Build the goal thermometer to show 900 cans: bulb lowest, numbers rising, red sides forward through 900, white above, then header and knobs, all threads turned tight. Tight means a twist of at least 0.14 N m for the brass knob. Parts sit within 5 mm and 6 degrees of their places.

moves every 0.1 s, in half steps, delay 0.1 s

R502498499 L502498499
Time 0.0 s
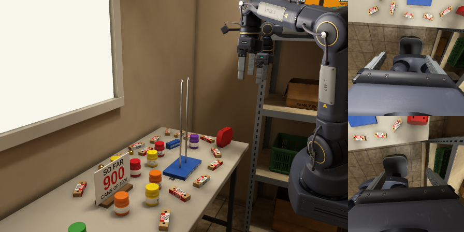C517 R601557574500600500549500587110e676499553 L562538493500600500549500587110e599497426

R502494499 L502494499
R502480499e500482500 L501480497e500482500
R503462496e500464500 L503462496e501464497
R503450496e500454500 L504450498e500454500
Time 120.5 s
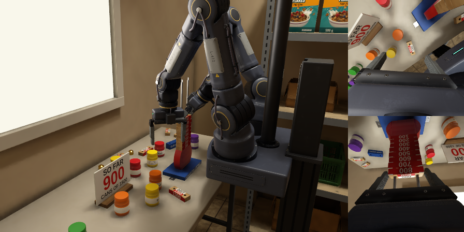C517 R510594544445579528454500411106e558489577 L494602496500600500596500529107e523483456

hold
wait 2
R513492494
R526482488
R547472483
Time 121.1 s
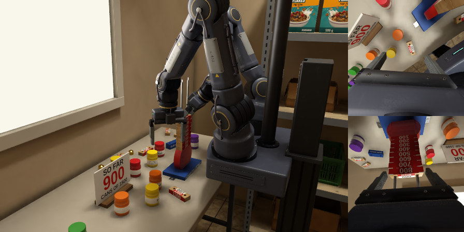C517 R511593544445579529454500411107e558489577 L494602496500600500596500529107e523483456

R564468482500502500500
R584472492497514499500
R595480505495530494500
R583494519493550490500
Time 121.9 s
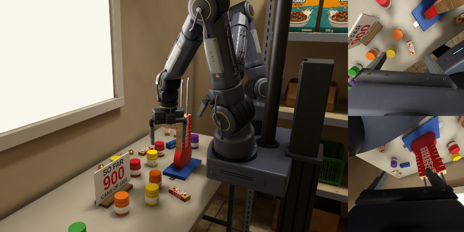C517 R539588547473586543415499448107e572483575 L494602496500600500596500529107e523483456

R533520533481576493500
R523520536482574495500
R513518538482576499500
R503514536484576503500
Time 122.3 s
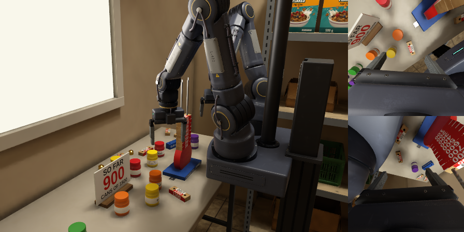C517 R545593554501592539400500502107e573484579 L494602496500600500596500529107e523483456

R497512537483576506500
R492512535484574507500
R486510533484574509500
R481508531485572511500
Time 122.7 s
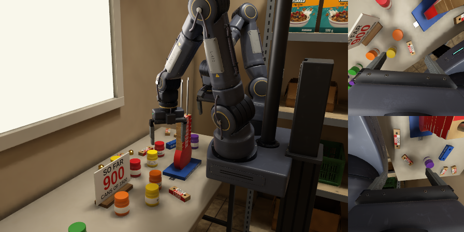C517 R544596562514596522416500555107e578485585 L494602496500600500596500529107e523483456

R479508531489574514500
R478508530491574515500
R475508531492576517500
R471506533495574518500
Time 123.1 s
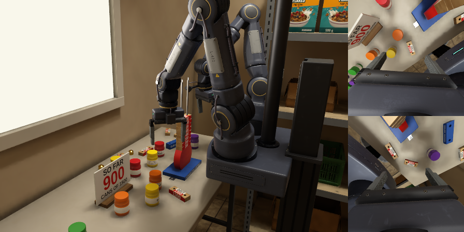C517 R539597569512599506458500591107e582485588 L494602496500600500596500529107e523483456

R470504531497574517500
R470504531498574516500
R471504533501576513500
R471504533502574505500
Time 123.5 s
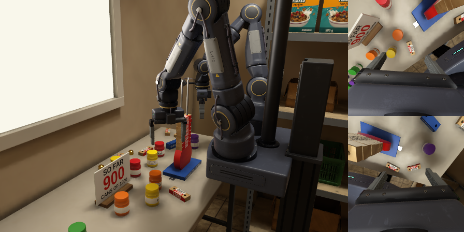C517 R532599576502600500513500599107e585485589 L494602497500600500596500529107e523483456

R471504533501576502500
R471504533501576502500
R471504533501576502500
R471504533500578500500e475508507
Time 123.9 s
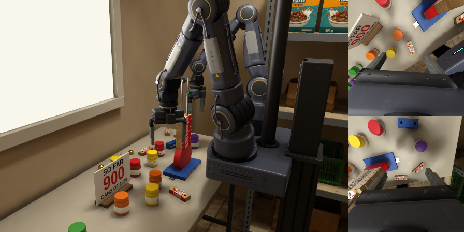C517 R526600583500600500563500577107e581486589 L494602497500600500596500529107e523483456

R470504531500578500500
R470502531500578500500
R470502531500576500500
R468502532500576500500
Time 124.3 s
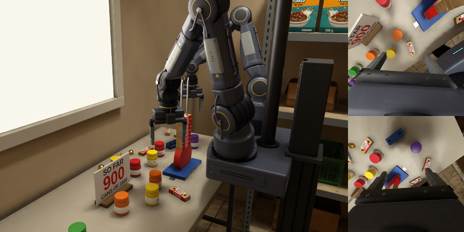C517 R519601590500600500595500530107e576487590 L494602497500600500596500529107e523483455

R467502533501576502500
R462504537501572502500
R457504541500566500500
R463502534500546500500
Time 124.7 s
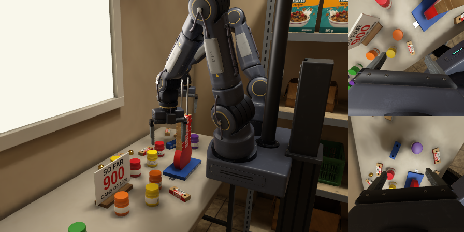C517 R509602599500600500596500471107e566490589 L494602496500600500596500529107e523483455

R474500525501522502500
R485500516501508502500
R492500510500504500500
R495500504
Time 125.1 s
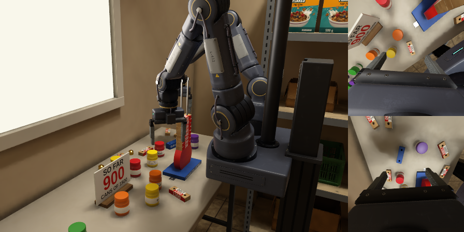C517 R505602603500600500592500461107e563491590 L494602496500600500596500529107e523483455

hold
hold
hold
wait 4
B496500500
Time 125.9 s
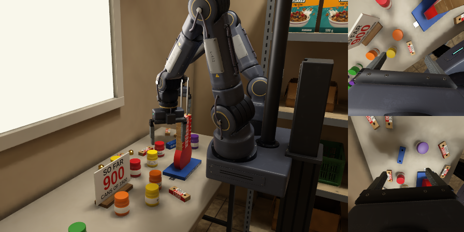C517 R505602603500600500592500460107e562492590 L494602496500600500596500529107e523483455

B484500500
B468500500
B455500500
R506496495 B448500501
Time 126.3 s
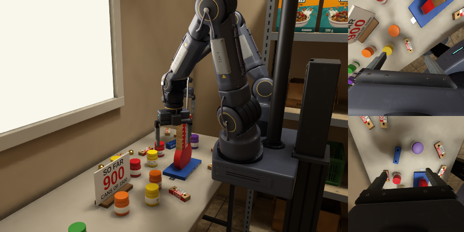C517 R512602599500600500592500460107e568492587 L502602493500600500596500529107e529483452

B448499501
B456499500
B470500500
B486500500
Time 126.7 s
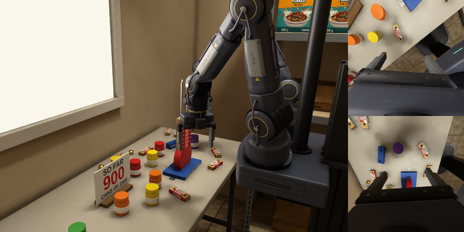C517 R531602589500600500592500460107e587492577 L521602483500600500596500529107e547483443

hold
hold
hold
hold
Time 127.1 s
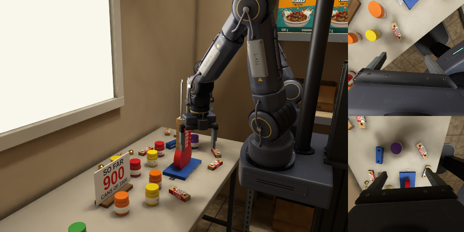C517 R532603589500600500592500460107e589492576 L521602483500600500596500529107e550483441

hold
hold
hold
L506502508
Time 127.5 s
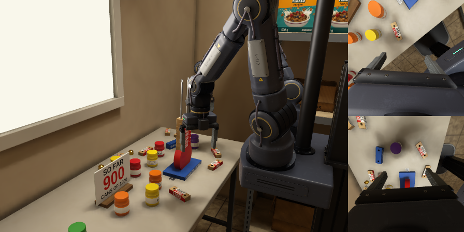C517 R532602589500600500592500460107e590492576 L522602482500600500596500529107e550483441

L511504519
L517508538
L525514555500496500500
L534520575500488500500
